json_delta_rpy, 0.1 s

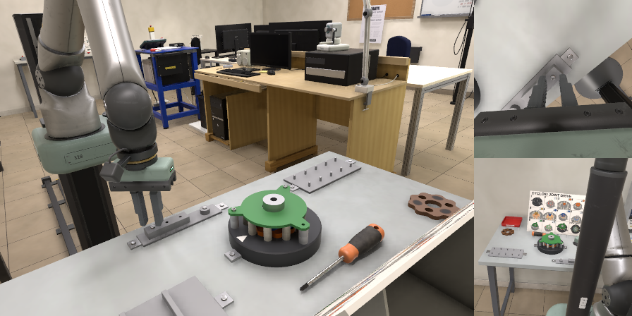R 524 31 42, 0 0 -100, -65 -76 0, 20. Base. Camera 1055 -118 389, -76 51 -40, 58 81 -6

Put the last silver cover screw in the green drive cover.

{"arm": {"position": {"x": 0.0, "y": 0.7, "z": -0.7}}}
